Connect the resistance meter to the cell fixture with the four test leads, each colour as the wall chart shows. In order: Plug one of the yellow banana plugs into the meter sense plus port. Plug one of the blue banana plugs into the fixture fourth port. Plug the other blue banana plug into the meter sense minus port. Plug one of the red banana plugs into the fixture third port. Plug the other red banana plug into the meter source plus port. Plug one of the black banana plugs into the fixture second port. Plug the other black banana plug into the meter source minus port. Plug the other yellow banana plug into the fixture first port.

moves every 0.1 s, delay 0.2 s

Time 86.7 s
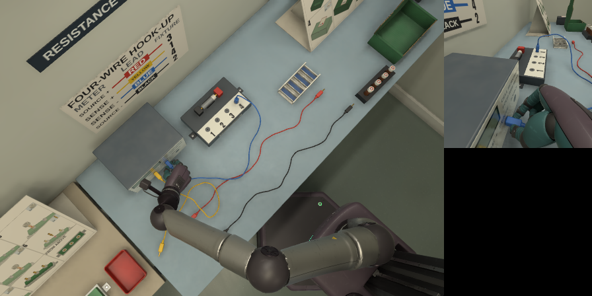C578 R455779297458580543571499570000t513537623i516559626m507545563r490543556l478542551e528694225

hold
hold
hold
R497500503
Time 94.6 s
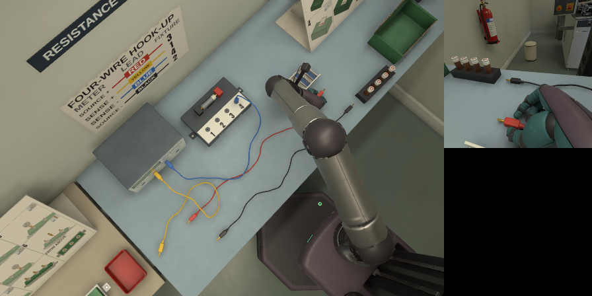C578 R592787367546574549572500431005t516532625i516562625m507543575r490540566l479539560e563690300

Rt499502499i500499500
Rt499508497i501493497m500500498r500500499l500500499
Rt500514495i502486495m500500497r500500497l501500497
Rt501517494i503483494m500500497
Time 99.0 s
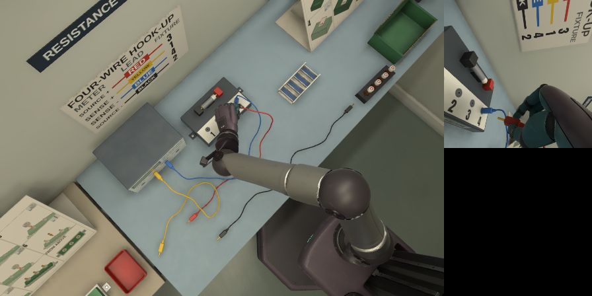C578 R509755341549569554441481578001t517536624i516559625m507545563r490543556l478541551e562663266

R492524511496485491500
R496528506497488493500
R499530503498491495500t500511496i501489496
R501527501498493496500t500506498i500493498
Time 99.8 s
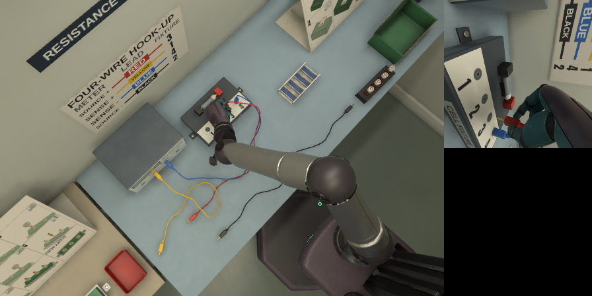C578 R503768347545564563419499559002t517535624i516560625m507545563r490543556l478541551e558669272

hold
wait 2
R501501501499500497500
R501503501498500495500
R501505501
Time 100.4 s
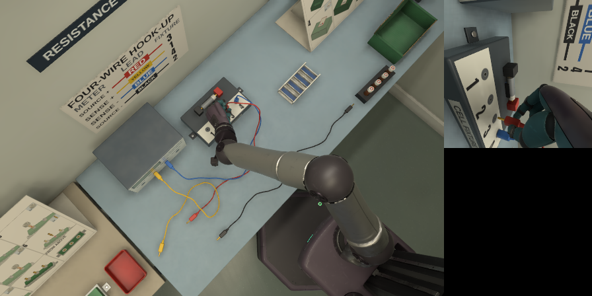C578 R503770347544564563418499558002t517535624i516560625m507545563r490543556l478541551e558669273

R501506500
R501505500
R501505500
hold
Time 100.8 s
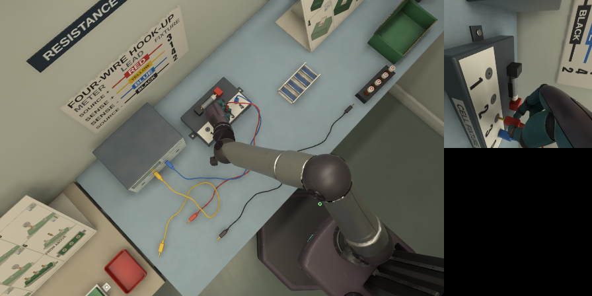C578 R503772347547563562418504558002t517535624i516560625m507545563r490543556l478541551e557671274

hold
hold
R503504499t501508498i501491497m500500501r500500501
R504507499t501513496i502486495
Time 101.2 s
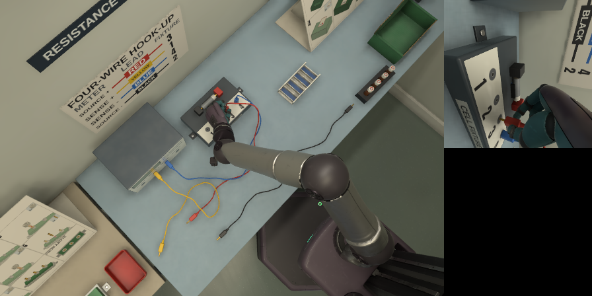C578 R503773347547563562418504558002t516535624i516560625m507545563r490543556l478541551e556671274

R505510499t502515495i503484494r499500500
R505511499t502519493i503482493
R505512499t503521492i504479491m500500499
R505511499t504524490i505476489r500501499
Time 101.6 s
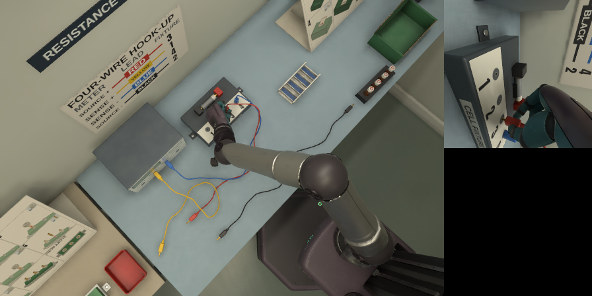C578 R504775347546563562418503558001t516536624i516559625m507545564r489543557l478541551e555672274

R505512499t504527488i505473487
R505512499t505529486i506470485
R505512499t506529487
R505509498i506470485
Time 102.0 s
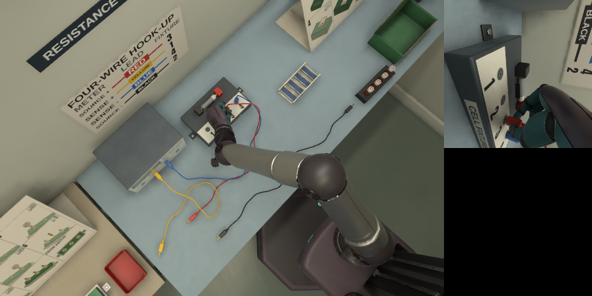C578 R504776347546563563418503557000t515537624i516560625m507545563r490543556l478541551e555673275

Rt506528487
Rt504529486
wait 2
R503505499
R501501500
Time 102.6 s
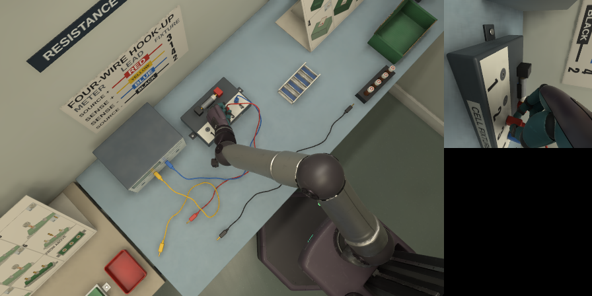C578 R504777347546563563418502558000t514538623i516560625m507545563r490543556l478541551e554673275

R501497500
R501495500
R501495500
Rt502527488i505473488
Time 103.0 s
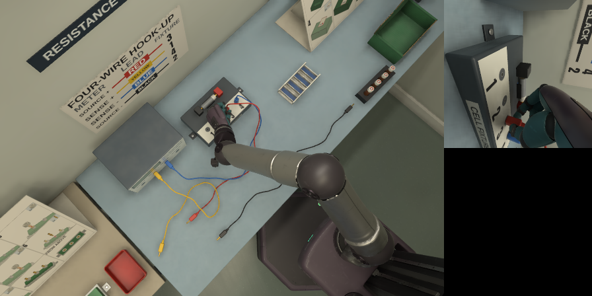C578 R504776347547563562418503558000t515537624i516560625m507545563r490543556l478541551e555673275

Rt501522491i504478491l500501499
Rt501525489i504475489
Rt501528486i505471486
R501497499t501529486i504470485
R501498499t500515494i501484494
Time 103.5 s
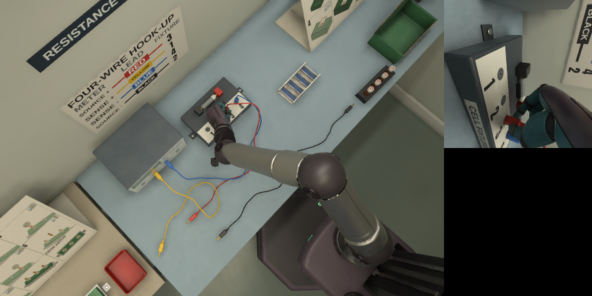C578 R504776348547563562418504558000t517537624i518560625m507545563r490543556l478542550e555672275

R501498500t499500500i500500501
R500498499t500498500i500502500
R499496498t499496500i500504500
R498493495t499488500i500510499m500499503r500499502l500499502
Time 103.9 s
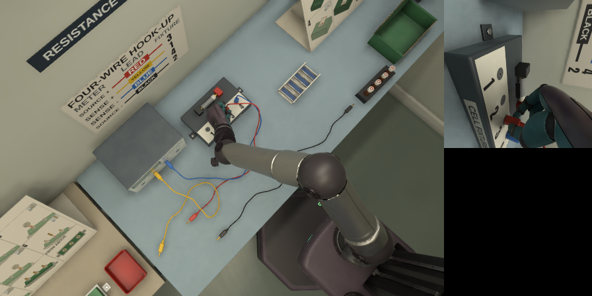C578 R504776348547563562418504558002t517536624i517562626m507545563r490543556l478542550e555672275

R496490493t499484500i499513500m500499507r501496504
R494485489t499488500i499508500m500498507r500499504l501498503
R493480485499500501500t499495500m499500506r500498504l501498506
R491473480496501504500i499499500m499500505r500500506l501499503
